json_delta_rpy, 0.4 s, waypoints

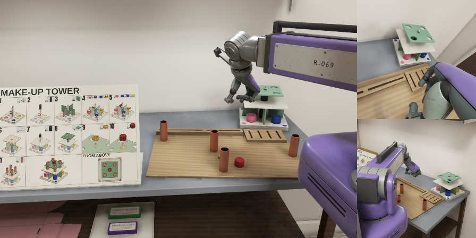R 576 191 169, 11 29 -95, 46 -87 -21, 18, tips 16 22 105, 17 73 105, 6 36 86, -9 31 78, -18 32 70. Base. Camera -376 524 538, 91 -13 -39, -14 -99 -1

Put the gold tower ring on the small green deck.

{"arm": {"position": {"x": -77.6, "y": 56.9, "z": -96.2}, "rotation": {"roll": -15.6, "pitch": 5.2, "yaw": 7.6}, "grip": 0.20, "thumb": {"thumb_x": 0.0, "thumb_y": -0.3, "thumb_z": 0.4}, "index": {"index_x": -0.6, "index_y": 0.6, "index_z": 0.2}, "middle": {"middle_x": -0.1, "middle_y": 0.5, "middle_z": 0.7}, "ring": {"ring_x": -0.6, "ring_y": 0.2, "ring_z": -0.4}, "little": {"little_x": 0.2, "little_y": -0.3, "little_z": 0.0}}}
